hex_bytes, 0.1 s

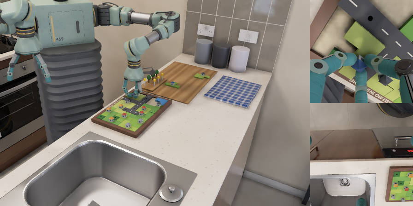R -446 461 998, 0 100 0, 87 0 50, 142, tips 0 -82 147, 71 41 147, -71 41 147. L -72 651 1222, 0 100 2, 66 1 -75, 15, tips 0 13 145, 14 -8 146, -15 -9 146. Base. Camera 694, 2 49 87, 100 -5 0

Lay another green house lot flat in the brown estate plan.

8008008008008008000008008008008008008008008008007FE7FC81C800800800FEF8008008007F47F88038037F2801800800800
